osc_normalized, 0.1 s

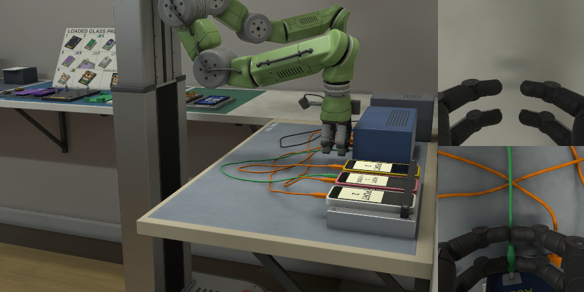R 490 -191 880, 0 14 -99, 0 99 14, 0, tips 19 -7 130, 18 7 130, -18 10 129, -18 -10 129. L 364 441 920, 0 0 -100, -1 100 0, 18, tips 18 16 130, 18 -17 130, -18 -17 130, -18 17 130. Base. Camera 714 -1482 1251, -37 89 -26, 93 38 -2

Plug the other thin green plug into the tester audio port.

[0.000, 0.000, 0.000, 0.000, 0.000, 0.000, 1.00, 0.000, 0.000, 0.000, 0.000, 0.000, 0.000, 0.000, 0.000, 0.000, 0.000, 0.000, 0.000, 0.000, 0.000, 0.000, 0.000, 0.000, 0.000, 0.73, 0.000, 0.000, 0.000, 0.000, 0.000, 0.000, 0.000, 0.000, 0.000, 0.000, 0.000, 0.000, 0.000, 0.000, 0.000]
